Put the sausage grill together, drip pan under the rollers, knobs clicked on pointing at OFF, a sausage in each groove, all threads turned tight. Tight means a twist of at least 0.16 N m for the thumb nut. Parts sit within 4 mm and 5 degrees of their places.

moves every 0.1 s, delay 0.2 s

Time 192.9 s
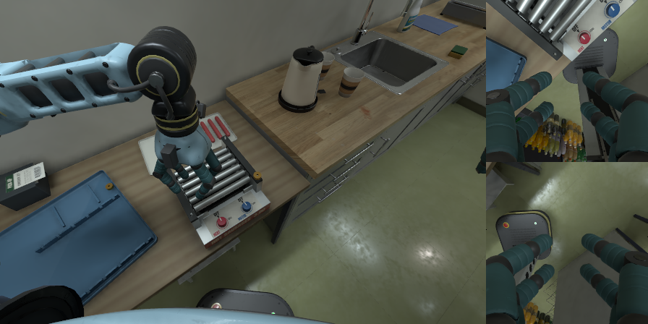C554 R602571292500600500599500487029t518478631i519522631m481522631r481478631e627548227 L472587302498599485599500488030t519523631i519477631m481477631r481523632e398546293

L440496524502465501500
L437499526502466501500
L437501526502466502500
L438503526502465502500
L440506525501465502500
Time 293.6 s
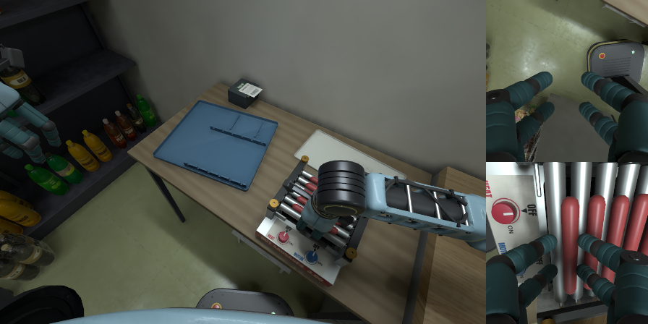C554 R543626297512598517558479579019t519483630i519518631m481518631r481481631e610580268 L410571308501600500598499479028t519522631i519478631m481478631r481522631e374549250

hold
R500493498
R501486498
R503479499
R508476501499500501500t500493501i500506500m500507500r500494500e507484502
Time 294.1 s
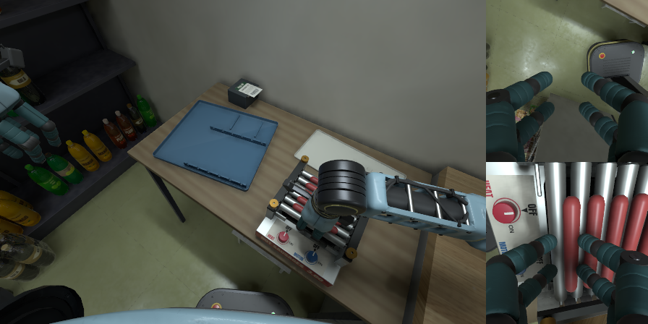C554 R543624297512598517558479579019t519483630i519518631m481518631r481481631e610580268 L410571308501600500598499479028t519522631i519478631m481478631r481522631e374549249

R519471504497500502500t500481501i500518500m500519500r500482500e515476494
R530468508495500503500t500481500i500519500m500519500r500482500
R541468510494500504500t500487500
R548472512494500505500
R553477514494501505500
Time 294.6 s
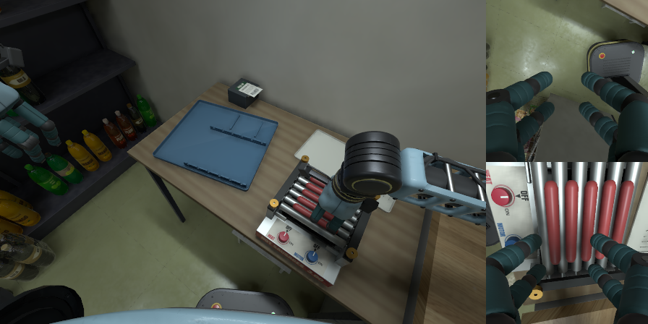C554 R552611299509599512558485580055t519464631i519535631m481535631r481465631e617570263 L410571308501600500598499479028t519522631i519478631m481478631r481522631e374549250

R555482515494501504500
R553486514494500504500
R548489513495500503500
R538492510496500502500
R526494506497500501500
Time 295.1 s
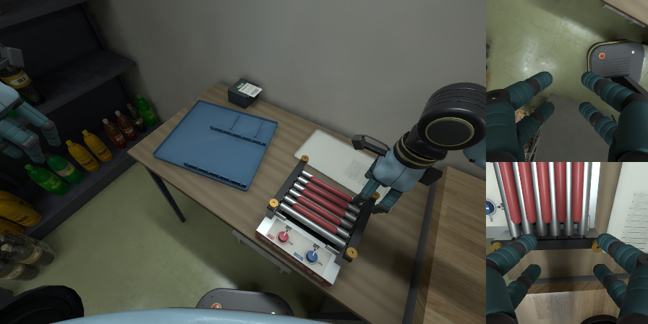C554 R575603305501600502559497581060t519462631i519538631m481538631r481462631e625561248 L410571308501600500598499479028t519522631i519478631m481478631r481522631e373549250

R514496503
R506498501500500500500
hold
hold
hold
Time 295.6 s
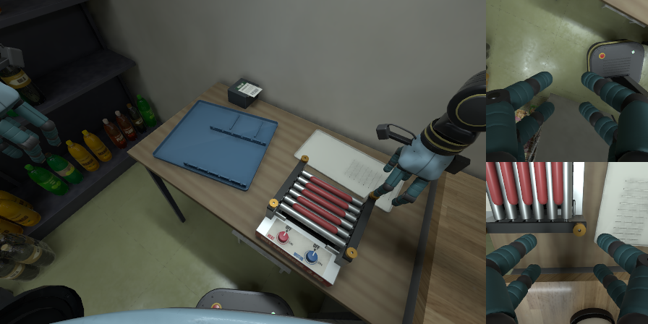C554 R582602307500600500559500581060t519462631i519538631m481538631r481462631e626559246 L410571308501600500598500479028t519522631i519478631m481478631r481522631e374549250

hold
hold
hold
hold
hold
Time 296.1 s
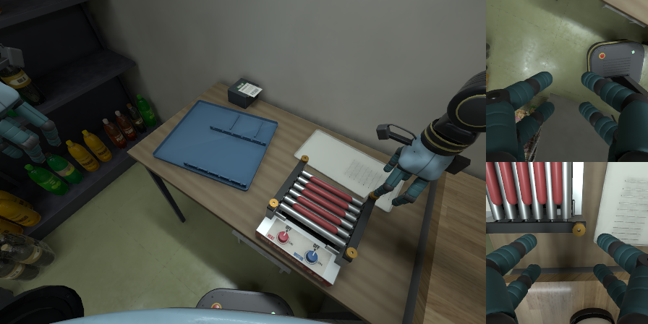C554 R582602307500600500559500581060t519462631i519538631m481538631r481462631e626559246 L410571308501600500598500479028t519522631i519478631m481478631r481522631e373549250

hold
hold
hold
hold
hold
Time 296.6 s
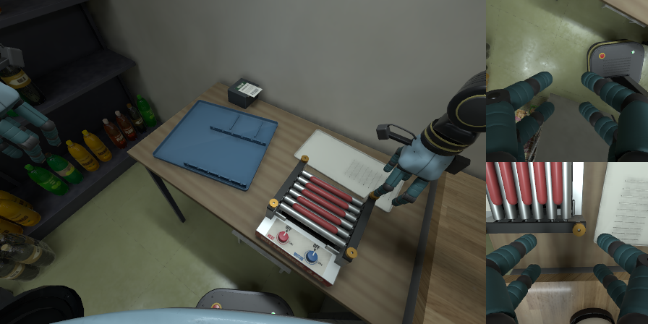C554 R582602307500600500559500581060t519462631i519538631m481538631r481462631e626559246 L410571308501600500598500479028t519522631i519478631m481478631r481522631e373549250

done
